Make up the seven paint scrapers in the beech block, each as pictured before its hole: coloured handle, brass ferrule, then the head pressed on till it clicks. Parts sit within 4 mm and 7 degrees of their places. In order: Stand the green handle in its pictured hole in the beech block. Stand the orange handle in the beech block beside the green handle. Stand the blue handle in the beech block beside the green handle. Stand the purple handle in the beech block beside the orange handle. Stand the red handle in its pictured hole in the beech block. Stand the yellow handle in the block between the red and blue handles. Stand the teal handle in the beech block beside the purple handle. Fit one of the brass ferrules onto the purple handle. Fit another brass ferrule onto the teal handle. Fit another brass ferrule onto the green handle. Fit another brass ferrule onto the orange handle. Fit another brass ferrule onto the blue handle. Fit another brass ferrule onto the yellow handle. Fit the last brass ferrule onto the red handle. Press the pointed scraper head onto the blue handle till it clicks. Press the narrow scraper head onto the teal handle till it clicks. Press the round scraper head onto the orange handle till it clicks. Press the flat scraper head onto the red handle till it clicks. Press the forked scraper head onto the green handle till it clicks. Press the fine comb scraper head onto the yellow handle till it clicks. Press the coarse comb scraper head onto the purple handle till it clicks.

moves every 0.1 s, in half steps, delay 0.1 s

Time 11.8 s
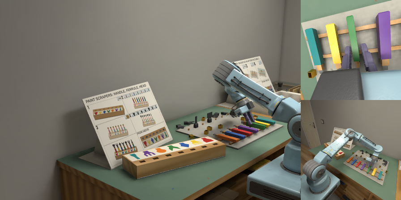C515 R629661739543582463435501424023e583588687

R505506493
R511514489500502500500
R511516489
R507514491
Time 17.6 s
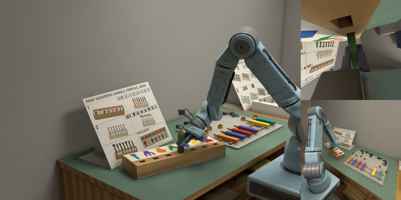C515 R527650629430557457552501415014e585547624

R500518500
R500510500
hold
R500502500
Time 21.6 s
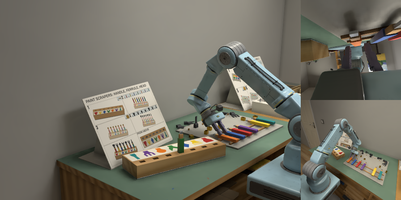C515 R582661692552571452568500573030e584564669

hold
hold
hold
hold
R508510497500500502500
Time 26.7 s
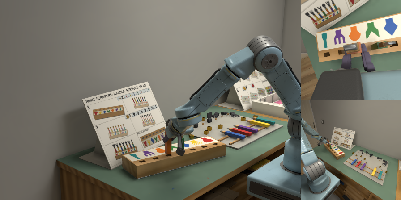C515 R514640620463570561585500552021e593550580

hold
R500506502
R502512502498500502500
R502516500
R502516500
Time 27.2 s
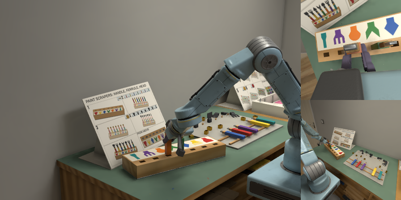C515 R515642620462570560585502552021e593551579

R500522500
R500528500
R500532500
R500532500
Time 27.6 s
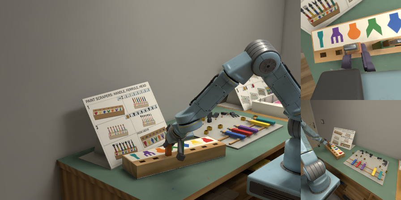C515 R515647620462570560585502552021e590555577

R500524500
R500516500
R500508500
R500504500
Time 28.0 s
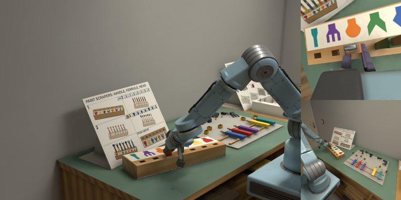C515 R515652620462570560585502552021e589558575

hold
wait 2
R500504500500500500510
R500504500500500500509
hold
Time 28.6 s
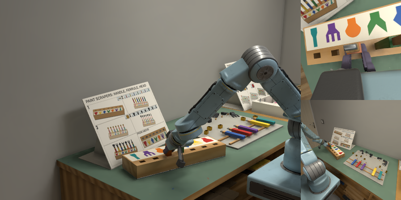C515 R515652620462570560585501552025e588558574

hold
R500496496
R501490490
R508476479
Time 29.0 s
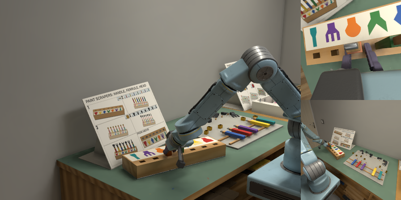C515 R515652619462570560585501552030e589558575

R519462466
R534454457498500498500
R550456457495500494500
R575464465489500487500
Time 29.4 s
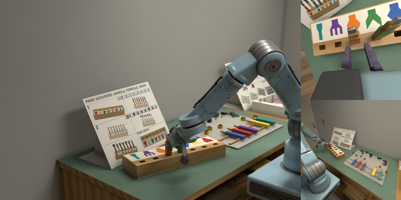C515 R520644612462571559585501552030e598549576

R602472470480498478500
R608482500475498470500
R600494543473498468500
R583506574471496469500e529460592
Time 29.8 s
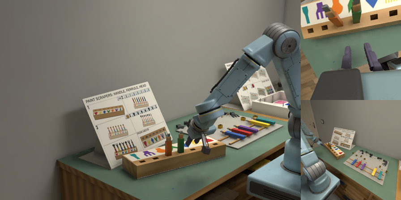C515 R541638609475585547584495554030e611535593

R558514585473496472500e511478569
R536516587475498474500e491492555
R514520587476498476500e470504545
R498522581476496480500e454514541
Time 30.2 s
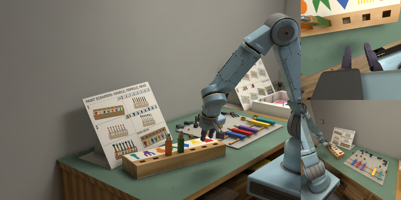C515 R553641627492595529581489557030e610533606

R485524578478496480500e442522542
R475526577478496480500e432530551
R470526569482498484500e435532554
R475520555489498491500e454526543
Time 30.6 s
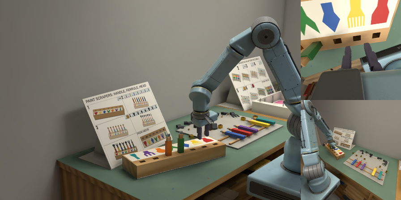C515 R549647644506599512578488561030e596539616

R483512534496498496500
R491506515
R496502504
hold
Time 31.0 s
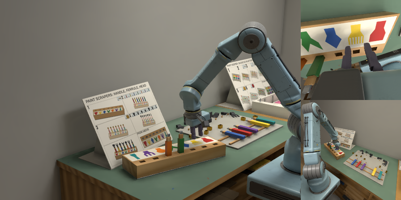C515 R546649651509599509577488562030e592541620

hold
hold
B500494500
B500481500
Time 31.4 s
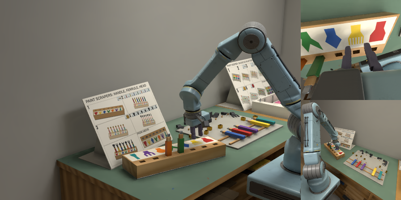C515 R546649651509599509577488562030e593541620

B500466500
B500457500
B500455500
B500463500
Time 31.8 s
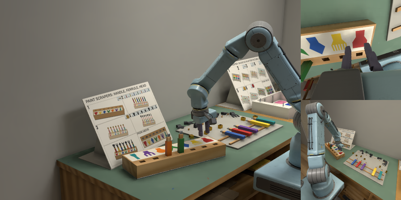C515 R558649664508599509577488562030e604541632

B500478500
hold
hold
hold
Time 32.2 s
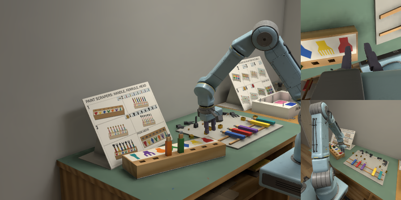C515 R562649667508599509577488562030e608541637

hold
hold
R507502513498500498500
R519506526493498495500
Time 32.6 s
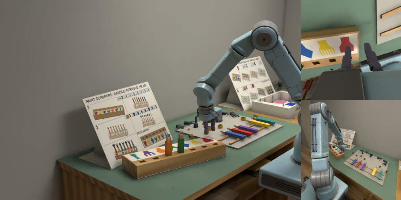C515 R562649668509599509577488562030e608541637

R530510543483498486500
R539512555472496479500
R549514568463494473500
R555514575457494468500
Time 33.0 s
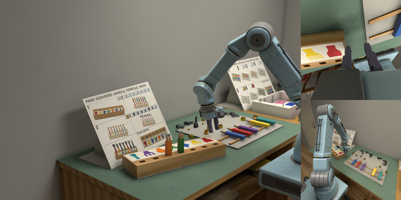C515 R571652680523597490573489567030e605545652

R556514579455496468500
R556514581455496470500
R553512573457496472500
R550514564462496476500
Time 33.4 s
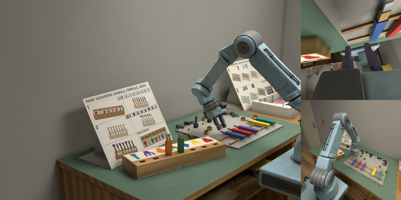C515 R583654697545581461569496572030e600557674

R546522544474498484500
R540528520489498493500
R528524501
R516516495
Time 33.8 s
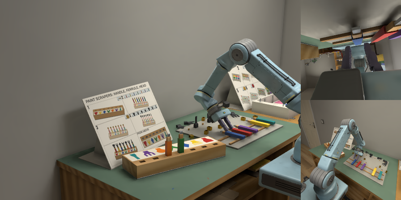C515 R592660703551572453568500574030e599564683

R506508495
R502504498
hold
hold
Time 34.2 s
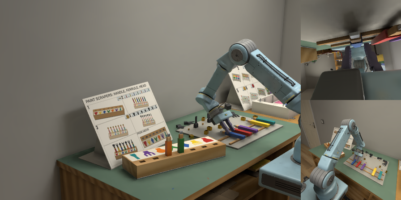C515 R593661702551572453568500573030e599564683

hold
R508510497
R516518495498500500500
R517518492
R513514491
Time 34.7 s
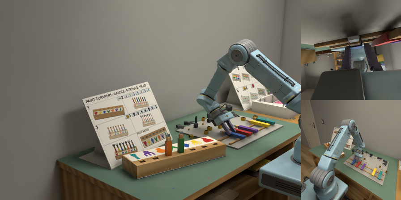C515 R595663701551572452568501574030e599564684

R507510493
hold
hold
hold
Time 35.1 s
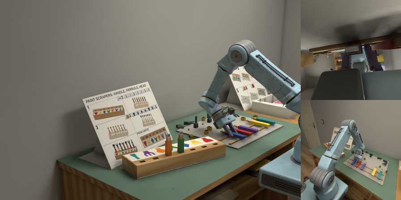C515 R596665700551572452568501574030e599565684

R500500500
hold
hold
R500500500500500500470
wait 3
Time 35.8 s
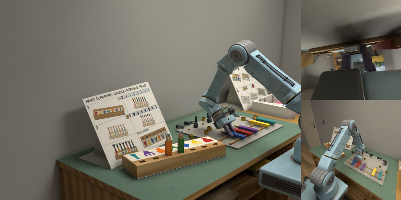C515 R596665700551572452568501574021e599565684

hold
hold
R498490498
R494472499
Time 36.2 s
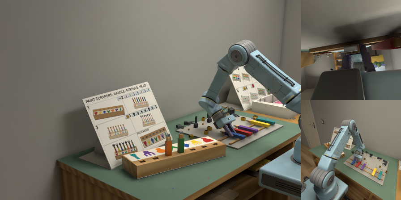C515 R596664700551572452568501573021e599564684

R477460494508498495500e497482468
R453458486519492488500e477488444
R440466482530486481500
R445476487542482476500
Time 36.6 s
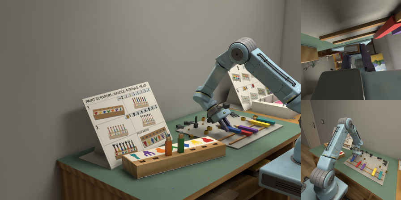C515 R587656698559573465563486576021e595561673

R447480489550480475500
R447480487552480477500
R448478483555480483500
R446478477557482487500
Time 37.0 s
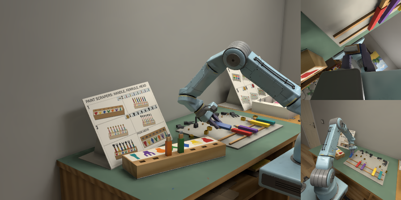C515 R576651695573568502547447570021e586564655

R445476469558484495500
R442476463558486502500
R446478457555486511500
R445480449554486519500
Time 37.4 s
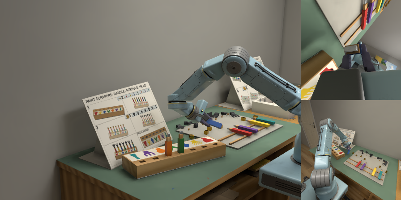C515 R563646687571559538541421546021e582567634

R448480441549488530500
R452480438542488540500
R454482436535486547500
R460486434525484552500
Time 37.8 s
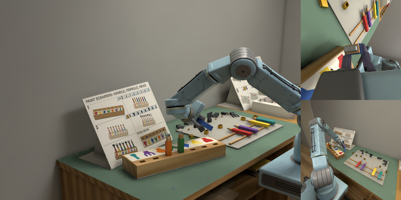C515 R552642674549559564560424524021e587564616

R463488431515482555500
R469488431507482558500
R473490432501480558500
R480492434495478555500
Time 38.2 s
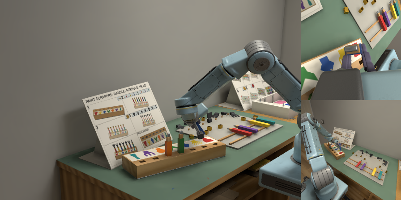C515 R545639659512567573583453529021e600555605

R484492433489476553500
R484490433485476552500
R485492431484478546500
R489494429485482536500
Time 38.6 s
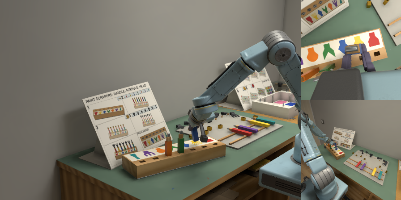C515 R541638644473571565588490547021e614547598

R493500442492488521500
R495512466497494508500
R497518488
R500512498
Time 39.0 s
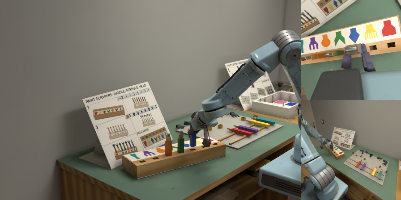C515 R540639636463570560585500552021e617548593

hold
R500500500
hold
hold
R500506500500498500500
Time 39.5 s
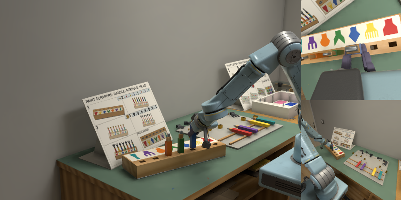C515 R540640636463571560585500552021e616548593

R500512498
R500514498
R500516500
R500520502
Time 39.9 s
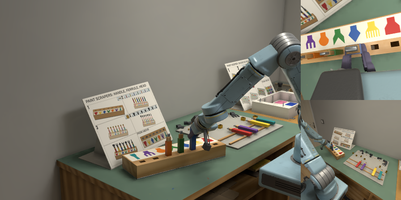C515 R540643635462571560585500553021e615550591

R500528502
R500532500
R500532500
R500526500
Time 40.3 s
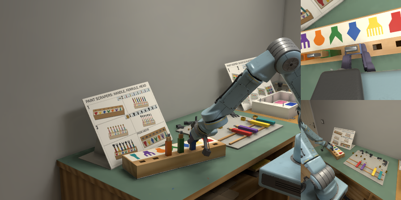C515 R540649636462570560585500553021e612555587

R500518500
hold
R500504500
hold
hold
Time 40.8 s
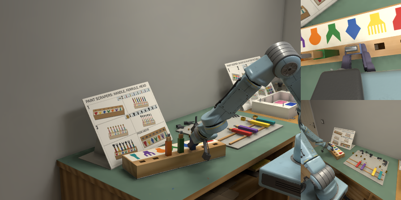C515 R540652636462570560585500553021e611556586

hold
R500502500500500500510
R500502500500500500509
hold
R500500500
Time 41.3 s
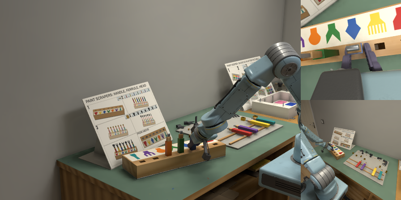C515 R540652636462570560585500553030e611557586

R502496496
R503490490
R508478477
R515462464
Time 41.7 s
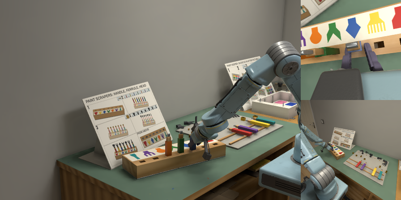C515 R541650633462570560585500553030e613554586

R526450461
R535446465
R542460498503502492500
R551488551510508481500
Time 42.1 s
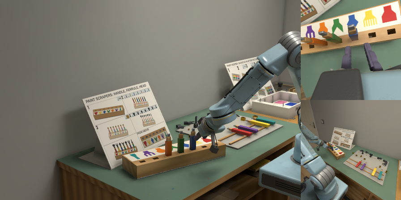C515 R548639627464571561585498553030e623546590

R555510591513512467500
R560518603512516455500
R562518607507518445500
R564518602500518442500
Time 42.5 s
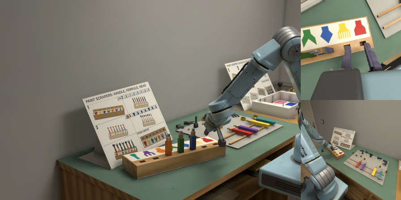C515 R561642648494572569584467542030e616544600

R562518599491518443500
R559518595483518445500
R557516593475516448500
R559516591465516451500
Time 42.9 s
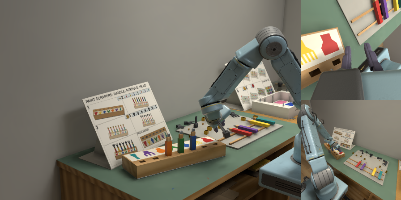C515 R575646669533574558569439538030e605546617

R557516589458514458500
R554518585454514464500
R552516581451514470500
R550516580446514479500
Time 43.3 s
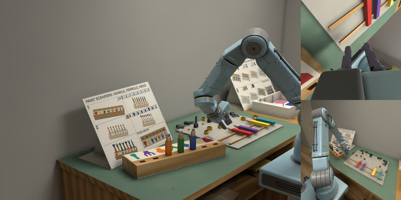C515 R587649688559576527557437553030e598549641

R548514578443512487500
R546514578441512494500
R543514576442512500500
R541514574442512507500
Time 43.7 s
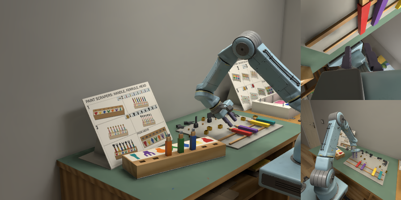C515 R597653705564576487560461570030e599555668

R541514576443512513500
R542514578450510519500
R543518570463508518500
R545526552479504512500
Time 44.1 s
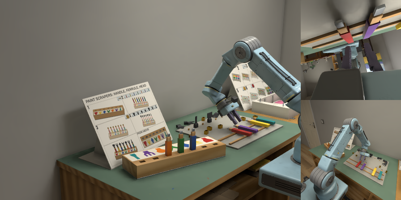C515 R607656721553572455568496574030e607563692

R537528527
R525524506
R514516495500502500500
R508508495
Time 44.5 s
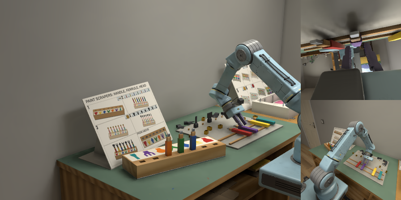C515 R612661724551571452568500573030e609566697

R502502498
hold
hold
hold
